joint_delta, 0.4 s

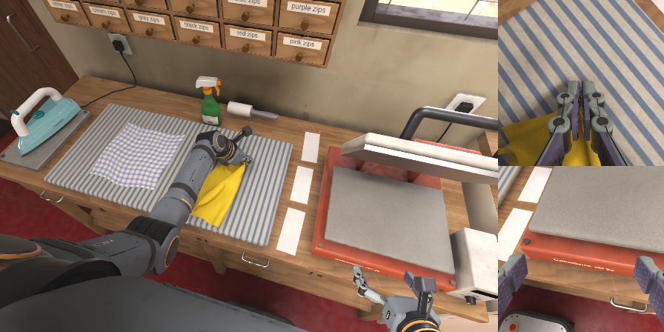R joints -60 40 134 -16 -22 -133, 325 -238 969, 77 17 -61, 19 -98 -4, 106. L joints 20 4 61 30 -56 132, 622 172 857, 46 -34 -82, -59 -81 1, 2. Torso joints 867. Camera 121 19 1589, 54 16 -83, 29 -96 0

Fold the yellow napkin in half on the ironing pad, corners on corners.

R499500500498501502500 L567487396496535482499
